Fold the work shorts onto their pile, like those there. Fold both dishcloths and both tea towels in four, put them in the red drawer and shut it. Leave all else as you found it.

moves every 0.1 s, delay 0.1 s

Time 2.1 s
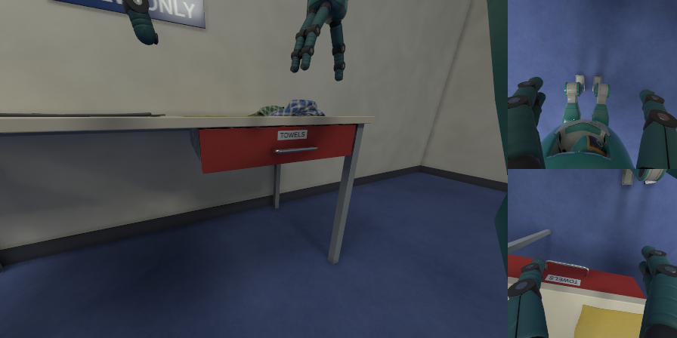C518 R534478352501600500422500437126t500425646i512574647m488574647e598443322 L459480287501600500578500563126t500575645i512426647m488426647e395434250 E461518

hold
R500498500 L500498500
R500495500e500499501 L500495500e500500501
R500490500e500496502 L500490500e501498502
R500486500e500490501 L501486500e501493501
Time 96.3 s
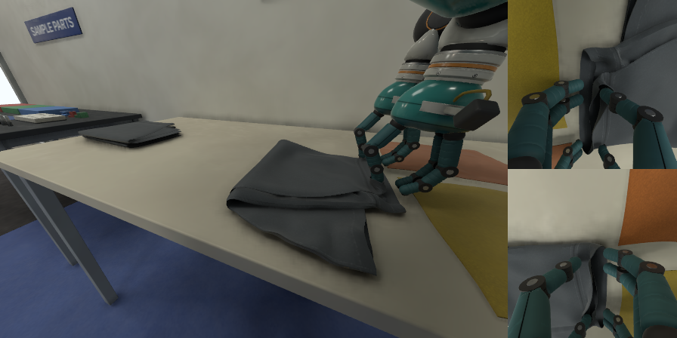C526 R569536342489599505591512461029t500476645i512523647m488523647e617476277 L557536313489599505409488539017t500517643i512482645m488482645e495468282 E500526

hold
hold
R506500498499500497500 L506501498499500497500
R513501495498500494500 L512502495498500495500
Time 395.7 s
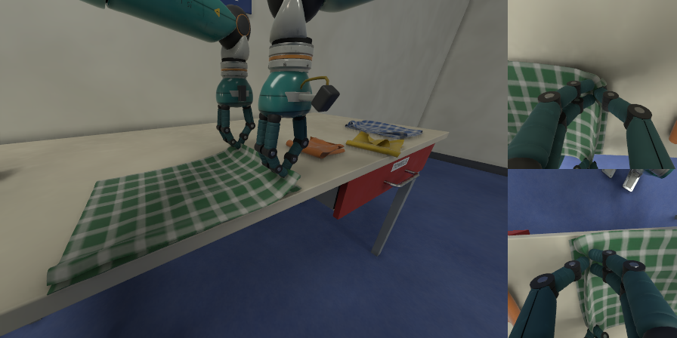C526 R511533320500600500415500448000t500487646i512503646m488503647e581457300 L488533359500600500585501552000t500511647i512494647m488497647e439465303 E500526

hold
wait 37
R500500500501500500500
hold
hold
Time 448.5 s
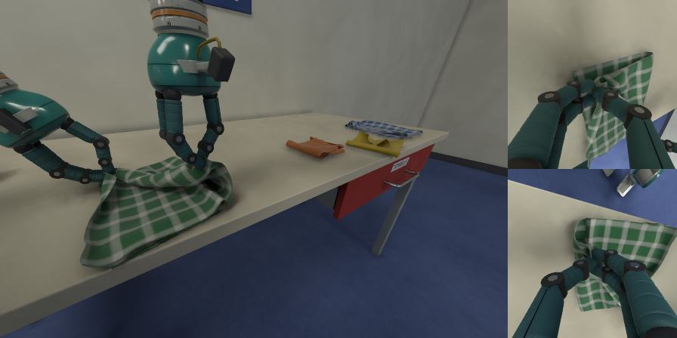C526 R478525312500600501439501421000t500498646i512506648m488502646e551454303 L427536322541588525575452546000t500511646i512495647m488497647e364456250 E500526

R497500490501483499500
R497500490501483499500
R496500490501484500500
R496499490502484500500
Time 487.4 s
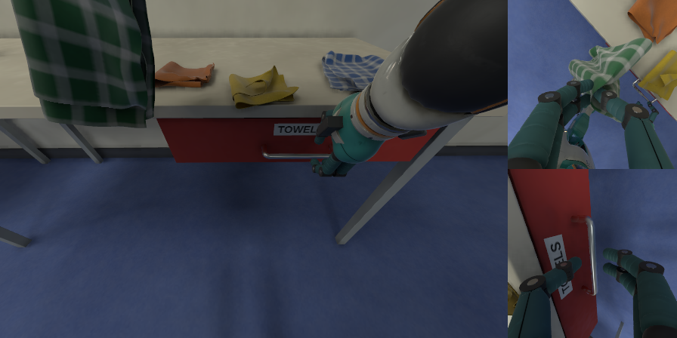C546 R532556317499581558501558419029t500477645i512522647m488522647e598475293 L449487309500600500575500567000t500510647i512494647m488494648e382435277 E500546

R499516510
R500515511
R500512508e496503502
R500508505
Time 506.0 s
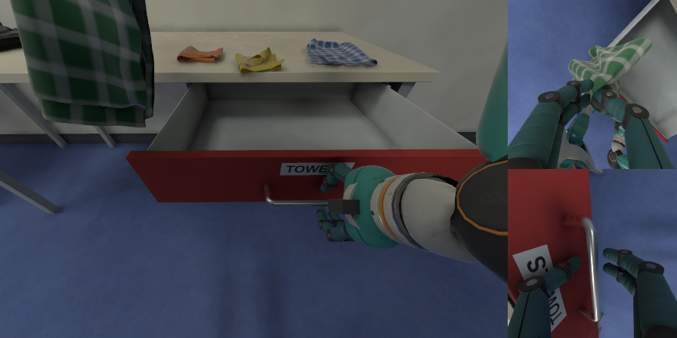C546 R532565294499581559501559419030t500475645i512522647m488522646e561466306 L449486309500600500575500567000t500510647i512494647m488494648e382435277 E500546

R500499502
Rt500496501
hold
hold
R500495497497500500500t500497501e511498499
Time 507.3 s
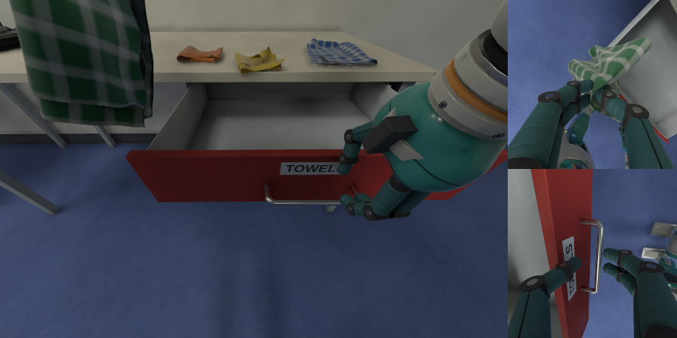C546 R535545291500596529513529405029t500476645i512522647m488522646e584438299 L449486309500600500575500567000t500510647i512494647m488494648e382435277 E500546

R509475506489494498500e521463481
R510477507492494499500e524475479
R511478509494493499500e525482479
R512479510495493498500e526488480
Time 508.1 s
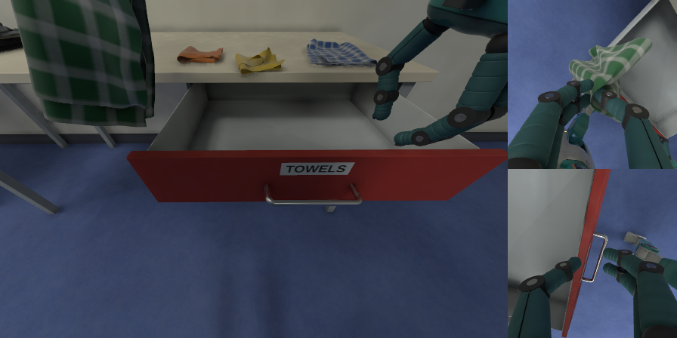C546 R545525300499600509532509406029t500476645i512522647m488522646e605423282 L449487309500600500575500567000t500510647i512494647m488494648e382435277 E500546

R514482522495493499500
R515484523496493499500
R515485523496493499500
R513489519497494499500
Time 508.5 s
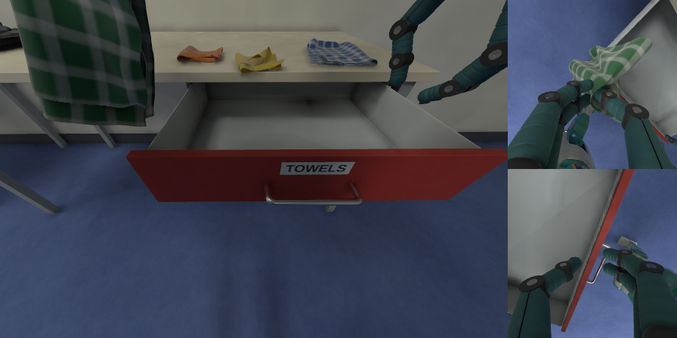C546 R551519308499600503541503409029t500476645i512522647m488522646e608422278 L449486309500600500575500567000t500510647i512494647m488494648e382435277 E500546

R509494512498496499500
R504497506
hold
hold
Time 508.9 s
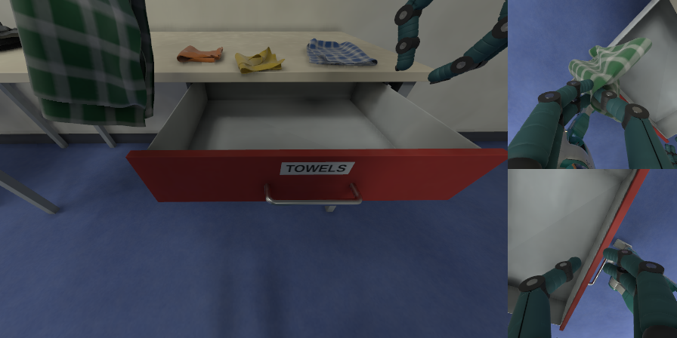C546 R554516313500600500545500411029t500476645i512522647m488522646e609422277 L449486309500600500575500567000t500510647i512494647m488494648e382435277 E500546

hold
L506500504500502500500
L514501510500505500500
L522502515500508500500
L527502518500511500500
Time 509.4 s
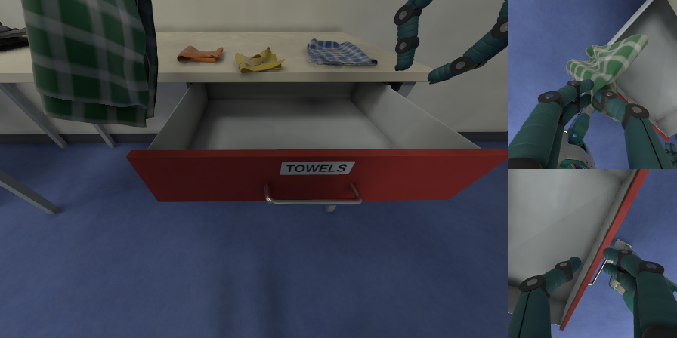C546 R554516313500600500545500411029t500476645i512522647m488522646e609422277 L454487312500600500578500563000t500510647i512494647m488494648e387436282 E500546

L529503519500511500500
L530504519500511500500
L530504519501511500500
L530504518501511500500
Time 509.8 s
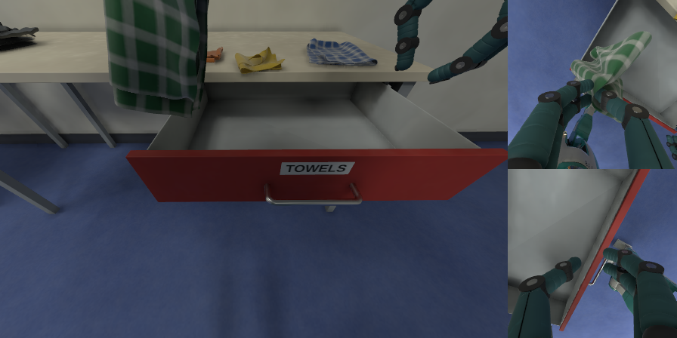C546 R554516313500600500545500411029t500476645i512522647m488522646e609422277 L467488320500600499588501548000t500510647i512494647m488494648e400438293 E500546

L530505517500511499500
L530506517500511499500
L531506517501511500500e531502513
L533506517501510500500e534501512
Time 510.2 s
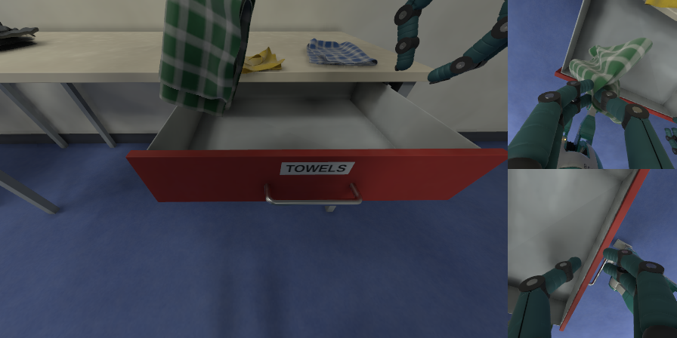C546 R554516313500600500545500411029t500476645i512522647m488522646e609422277 L480491328500600499594500533000t500510647i512494647m488494648e414440300 E500546

L534506517501509500500
L534508516500509499500
L532510515500509499500
L531511514501509500500
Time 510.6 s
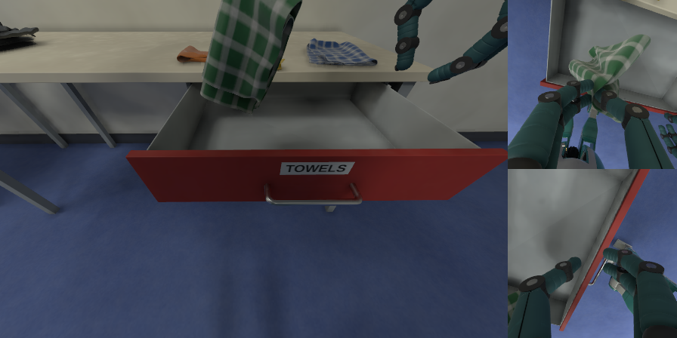C546 R554516313500600500545500411029t500476645i512522647m488522646e609422277 L495494335500600499598500519000t500510647i512494647m488494648e430442304 E500546

L528512512501509500500
L525514510501508500500
L522518507501505500500
L519523505500503499500
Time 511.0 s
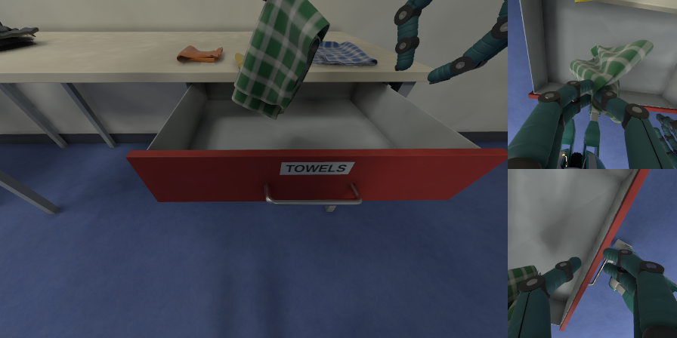C546 R554516313500600500545500411029t500476645i512522647m488522646e609422277 L506499340500600500600500507000t500510647i512494647m488494648e440445305 E500546

L516530503500503499500
L514533502500503500500
L511527501
L506518500501501500500
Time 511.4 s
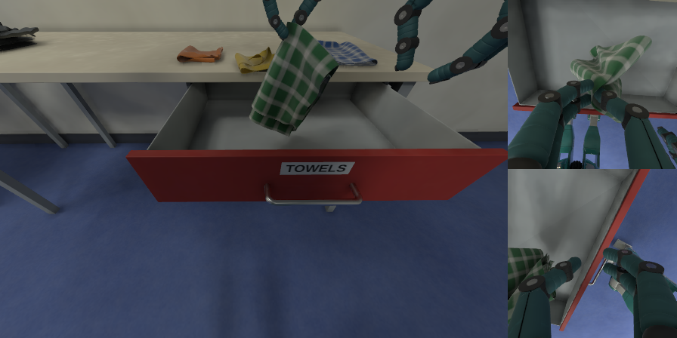C546 R554516313500600500545500411029t500476645i512522647m488522646e609422277 L514513342500600499600500502000t500510647i512494647m488494648e449453305 E500546

L502509499
hold
hold
hold
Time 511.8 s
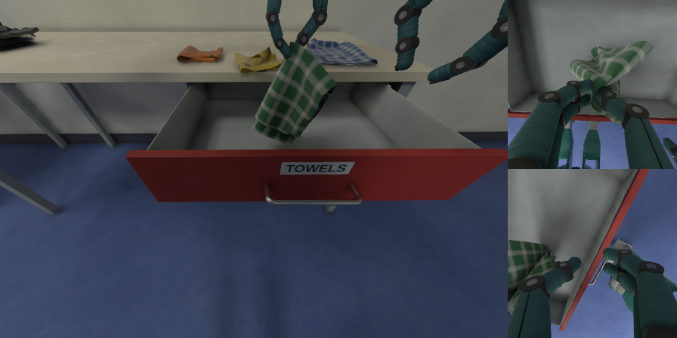C546 R554516313500600500545500411029t500476645i512522647m488522646e609422277 L515516341500600500600500501000t500510647i512494647m488494648e450455305 E500546

hold
hold
hold
hold
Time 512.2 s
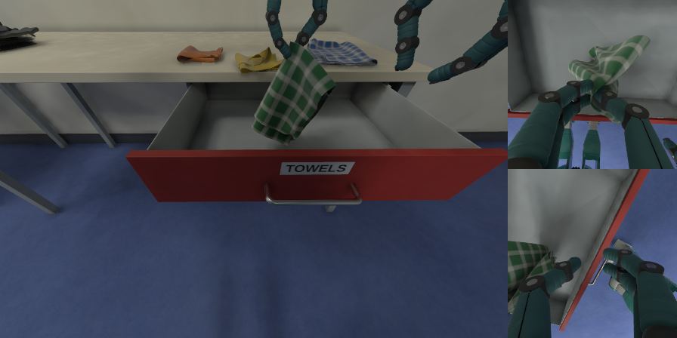C546 R554516313500600500545500411029t500476645i512522647m488522646e609422277 L515516341500600500600500501000t500510647i512494647m488494648e449455305 E500546

hold
hold
hold
hold
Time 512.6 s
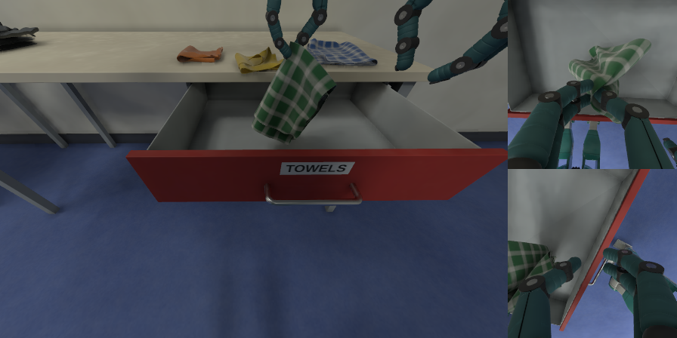C546 R554516313500600500545500411029t500476645i512522647m488522646e609422277 L515516341500600500600500501000t500510647i512494647m488494648e449455305 E500546

hold
hold
hold
hold
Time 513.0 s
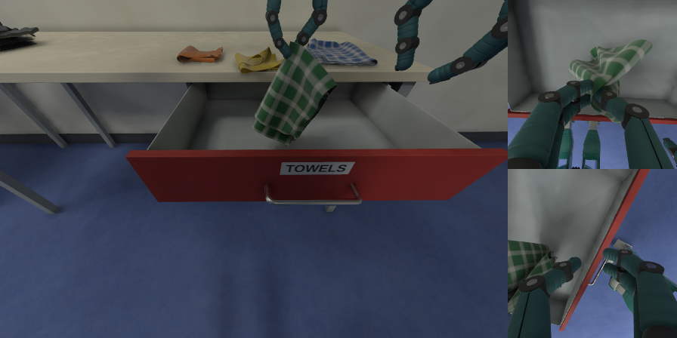C546 R554516313500600500545500411029t500476645i512522647m488522646e609422277 L515516341500600500600500501000t500510647i512494647m488494648e449455305 E500546

hold
hold
hold
hold
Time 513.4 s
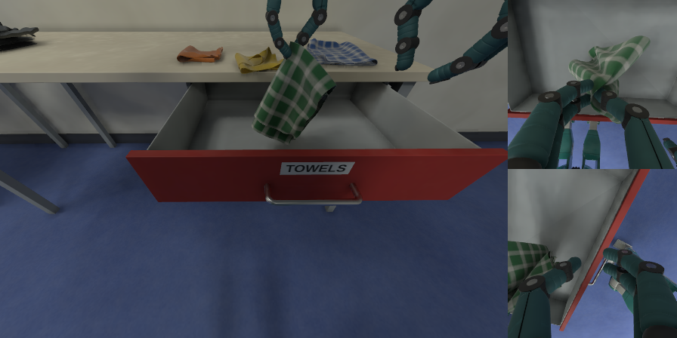C546 R554516313500600500545500411029t500476645i512522647m488522646e609422277 L515516341500600500600500501000t500510647i512494647m488494648e449455305 E500546

hold
hold
hold
hold
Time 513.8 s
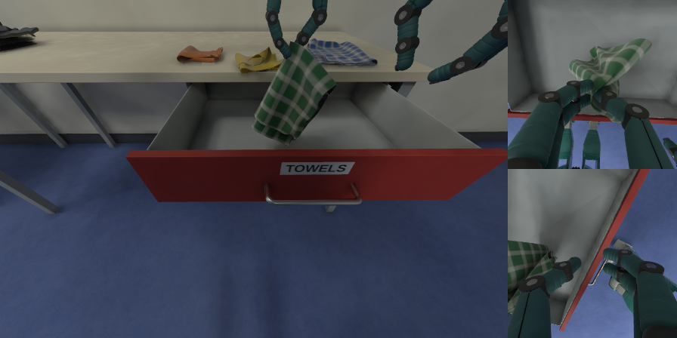C546 R554516313500600500545500411029t500476645i512522647m488522646e609422277 L515516341500600500600500501000t500510647i512494647m488494648e449455305 E500546

hold
hold
L505504500500500499500
L510509500
L512514500500500498500
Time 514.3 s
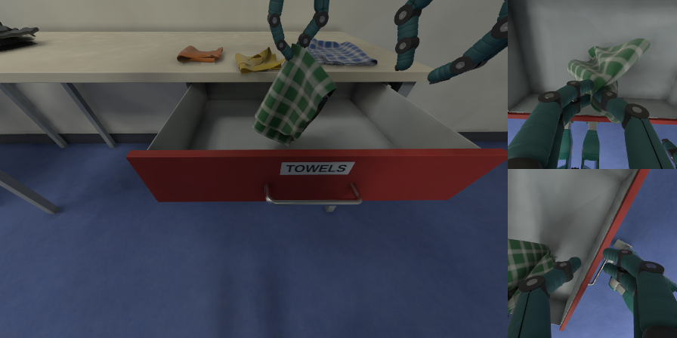C546 R554516313500600500545500411029t500476645i512522647m488522646e609422277 L516518341501600500600499501000t500510647i512494647m488494648e450455305 E500546

L512517500500500498500
L509518501500500497500
L505518500500500497500
L497518500500500495500
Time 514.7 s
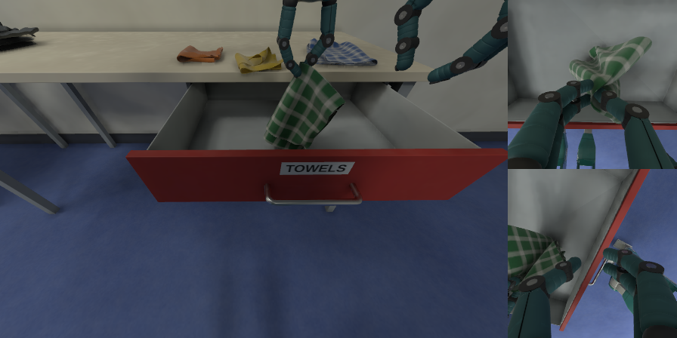C546 R554516313500600500545500411029t500476645i512522647m488522646e609422277 L521526342505600500600495501000t500510647i512494647m488494648e454461305 E500546

L492518500501500493500
L486518500501500493500
L484516499500500493500
L482513500499500493500
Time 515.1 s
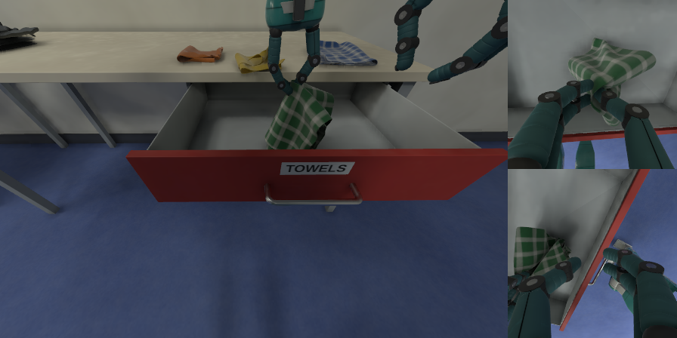C546 R554516313500600500545500411029t500476645i512522647m488522646e609422277 L516534341515599501599485501000t500510647i512494647m488494648e442466305 E500546

L481511500500500493500
L480511500500500494500
L479511500500500494500
L480511500500500494500
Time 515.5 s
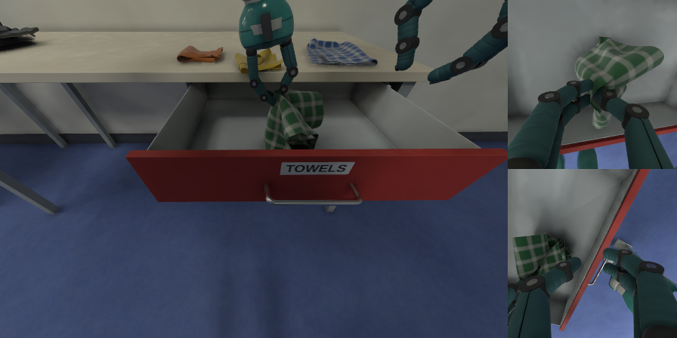C546 R554516313500600500545500411029t500476645i512522647m488522646e609422277 L509538341523597501597477501000t500510647i512494647m488494647e432470305 E500546

L480512500500500494500
L481512499499501494500
L482513499499501495500
L483514500500500495500
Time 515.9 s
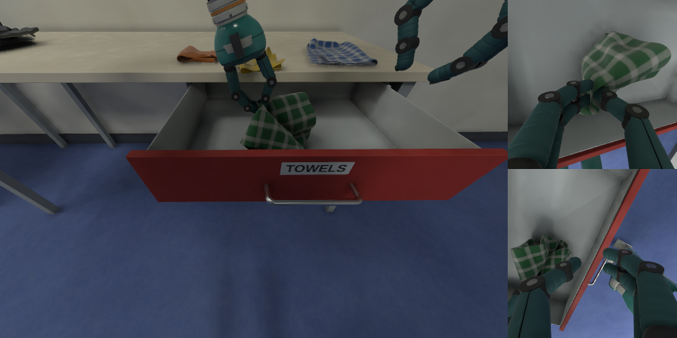C546 R554516313500600500545500411029t500476645i512522647m488522646e609422277 L500543341532595500595468501000t500510647i512494647m488494647e421474302 E500546

L483514500500500495500
L487510500500500496500
L492507500500500497500
L496504500
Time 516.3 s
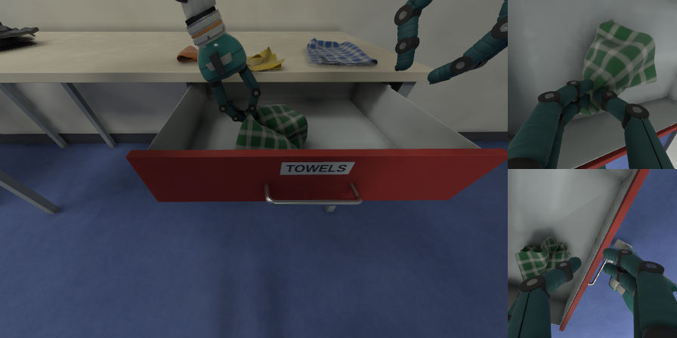C546 R554516313500600500545500411029t500476645i512522647m488522646e609422277 L494549341539592500592461501000t500510647i512494647m488494647e412479298 E500546

hold
hold
hold
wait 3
L497503500500500499500
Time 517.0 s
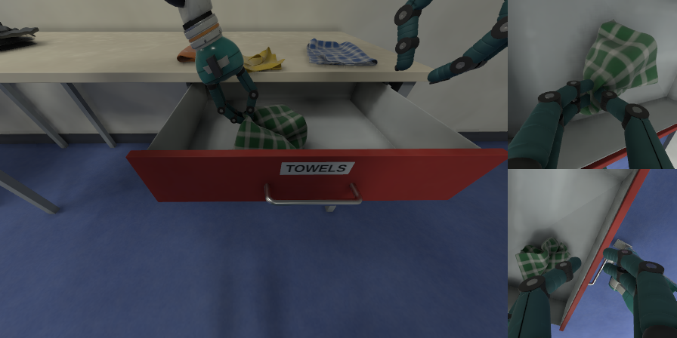C546 R554516313500600500545500411029t500476645i512522647m488522646e609422277 L494549341539592500592461501000t500510647i512494647m488494647e412479298 E500546

L493506500500500498500
L488509500500500497500
L486512500500500496500
L485513500500500496500
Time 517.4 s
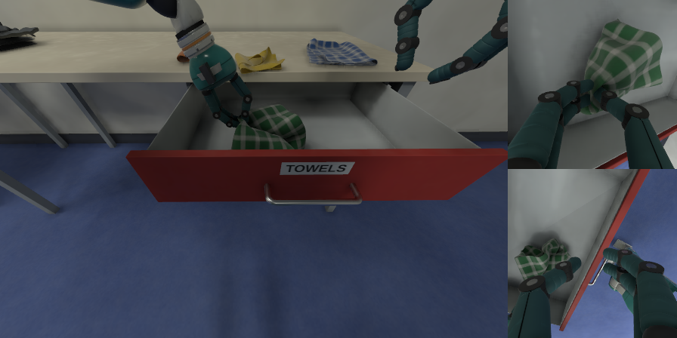C546 R554516313500600500545500411029t500476645i512522647m488522646e609422277 L489553341543590500590457501000t500510647i512494647m488494647e408482295 E500546

L485514499500500496500
L485514500500500496500
L485514500500500497500
L486513500500500497500
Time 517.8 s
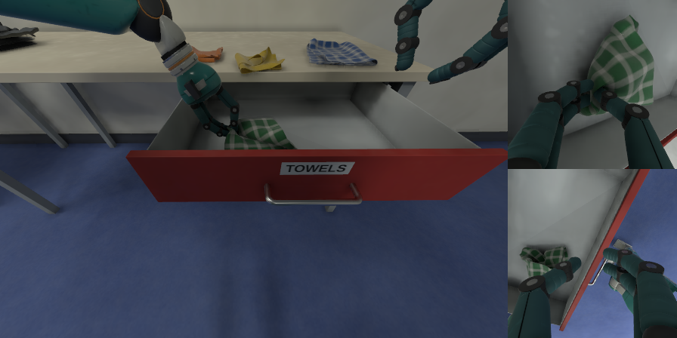C546 R554516313500600500545500411029t500476645i512522647m488522646e609422277 L483558341548588500588452501000t500510647i512494647m488494647e404485292 E500546

L486514499500500497500
L485515499500499498500
L487514500501500498500
L490511500500500498500
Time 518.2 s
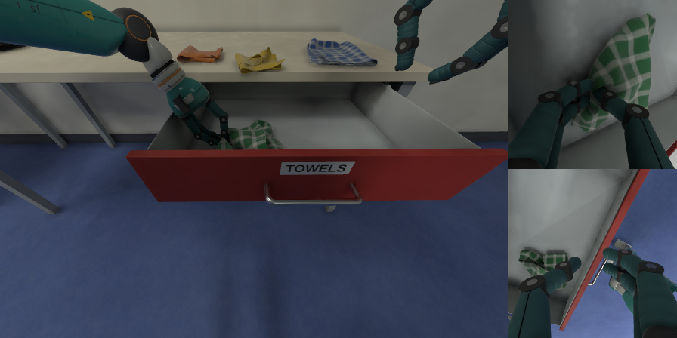C546 R554516313500600500545500411029t500476645i512522647m488522646e609422277 L477565341551586501586449501000t500510647i512494647m488494647e400490288 E500546

L493507500
L494507499
hold
hold
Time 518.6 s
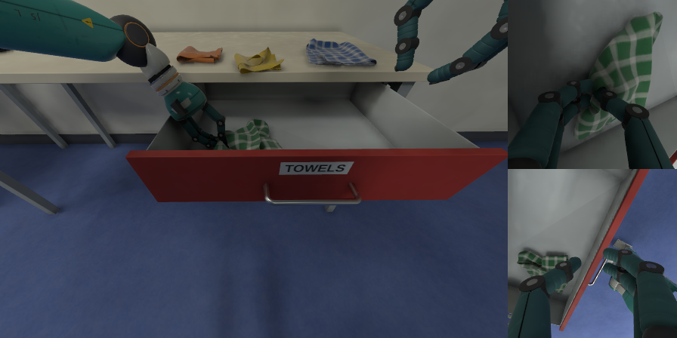C546 R554516313500600500545500411029t500476645i512522647m488522646e609422277 L476566341550587501587450501000t500510647i512494647m488494647e399490288 E500546

hold
L501503499499500501500
L506501499499500507500
L512498500500501509500
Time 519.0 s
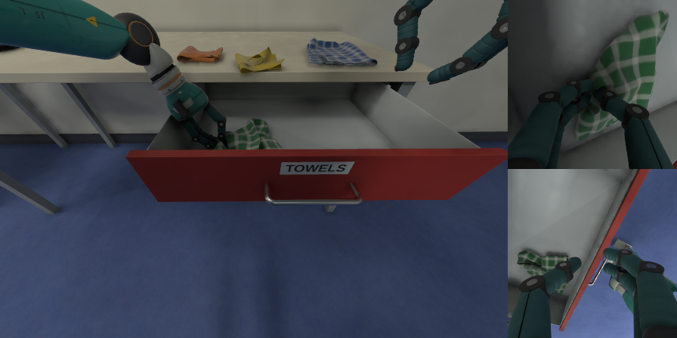C546 R554516313500600500545500411029t500476645i512522647m488522646e609422277 L476566341545589501589455502000t500510647i512494647m488494647e401489289 E500546

L512496500500500509500
L508497500500500506500
hold
hold
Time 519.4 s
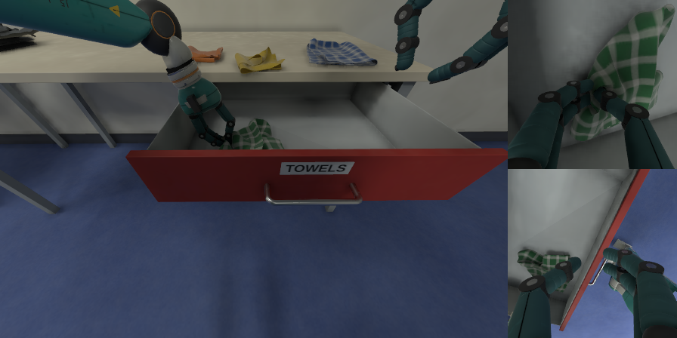C546 R554516313500600500545500411029t500476645i512522647m488522646e609422277 L480565341535594500594465501000t500510647i512494647m488494647e407486293 E500546

hold
hold
R494502506500503500500
R486504513500507500500
R479507520500511500500e475499521
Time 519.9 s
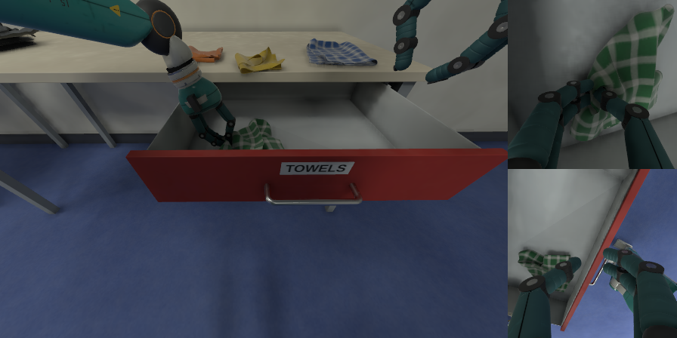C546 R553517314500600500544500410029t500476645i512522647m488522646e608422278 L480565341535594501594465501000t500510647i512494647m488494647e407486293 E500546

R474508524500514501500
R471508526500515501500
R470509527500515500500
R471508527500515500500
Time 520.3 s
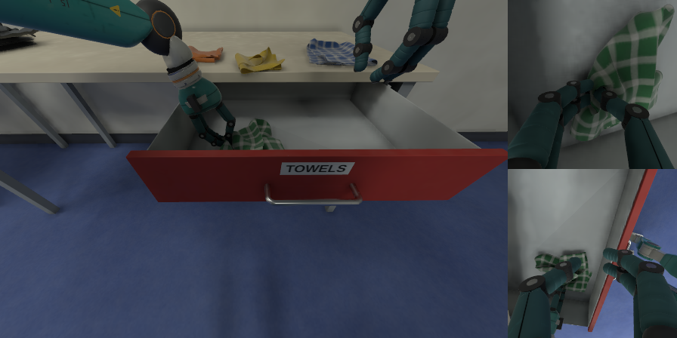C546 R542520324500600500525500403029t500476645i512522647m488522646e596423288 L480566341535594500594465501000t500510647i512494647m488494647e407486293 E500546

R473508525500515500500
R478506520500511500500
R486504513500507501500
R494502506501504501500
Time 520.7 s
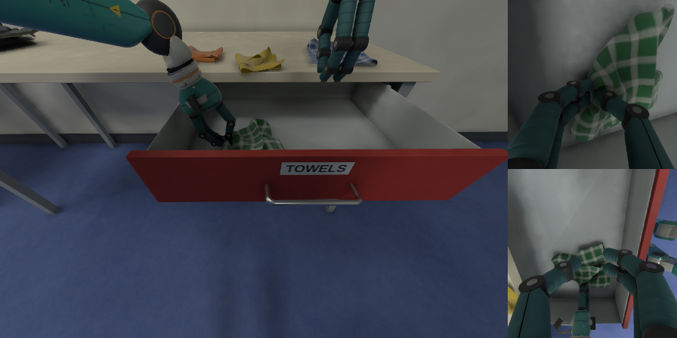C546 R530524335501600499503499400029t500476645i512522647m488522646e581428297 L480566341535594500594465501000t500510647i512494647m488494647e407486293 E500546

R498501502
hold
R500500500
R501500499 L500499500500500501500
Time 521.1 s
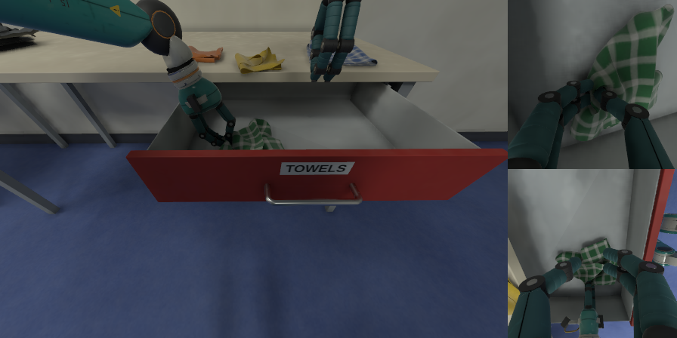C546 R529524336500600500501500400029t500476645i512522647m488522646e581428297 L480565341535594500594465501000t500510647i512494647m488494647e407486293 E500546

R503499499 L502495500500500502500
R506499499 L505489500500500502500e504489506
R509498499 L508482500500500504500e506485508
R512498499 L510477500500500505500
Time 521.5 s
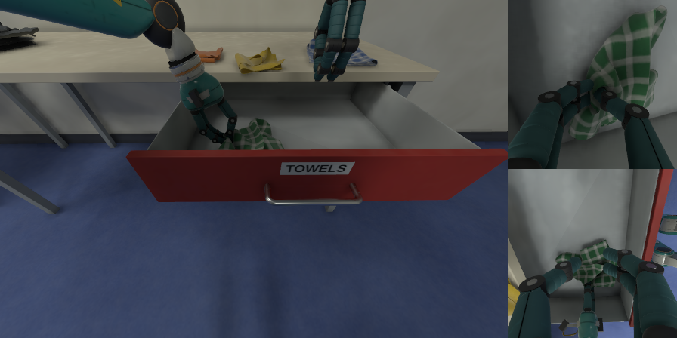C546 R531523336500600500501500400029t500476645i512522647m488522646e583428297 L482561341531595501595469501000t500510647i512494647m488494647e408482296 E500546

R514498498 L510475500500500505500
R515498498e509495494 L509474500500500505500
R516498498 L508474500500500506500
R516497498 L508474500499500506500
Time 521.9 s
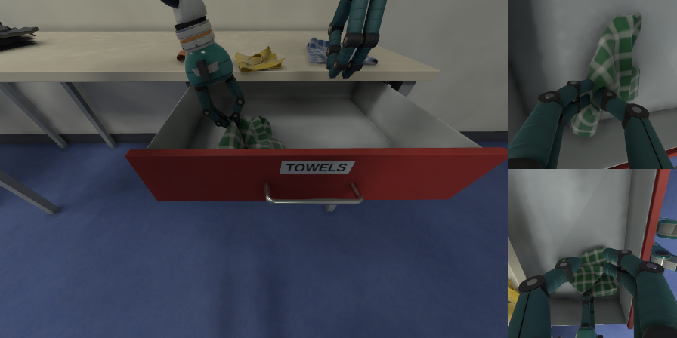C546 R538522335500600500501500400029t500476645i512522647m488522646e588425294 L485549341523597501597477501000t500510647i512494647m488494647e412474299 E500546

R517496499 L508473501500500506500
R519499499 L507475500500500507500
R520499498 L506474500499500507500
R520499498 L505473500499500506500
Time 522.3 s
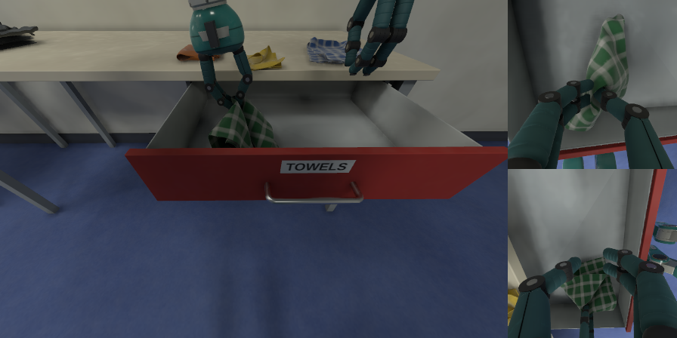C546 R546521334500600500501500400029t500476645i512522647m488522646e594425291 L488537341513599500599487501000t500510647i512494647m488494647e418467302 E500546

R521499498 L502474500500500506500
R522500498 L499474500500500506500e508479502
R523500498 L497474500500500505500
R523500499 L496474500500500505500
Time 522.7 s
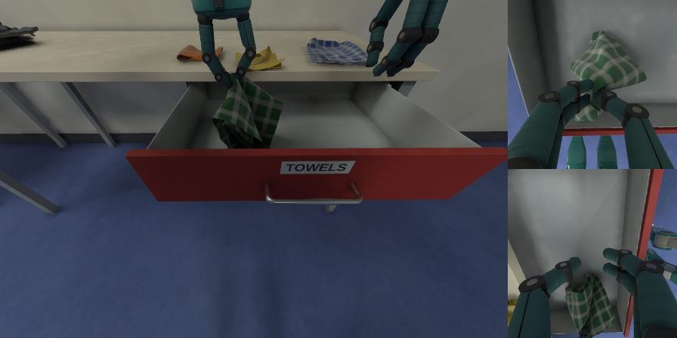C546 R556521334500600500501500400029t500476645i512522647m488522646e601426286 L488526341505600500600495501000t500509647i512494647m488494647e421459303 E500546

R518502498 L495482500499500505500
R512500499 L497487501
L499494500500500501500
R502500500
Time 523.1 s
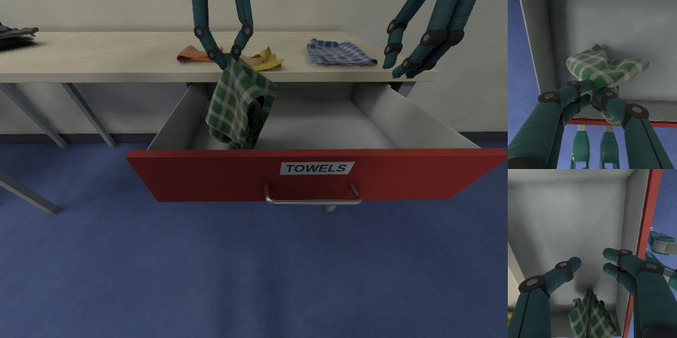C546 R561521333500600500501500400029t500476645i512522647m488522646e604426284 L486520341500600500600500501000t500509647i512494647m488494647e422455304 E500546

hold
R500500500
hold
hold
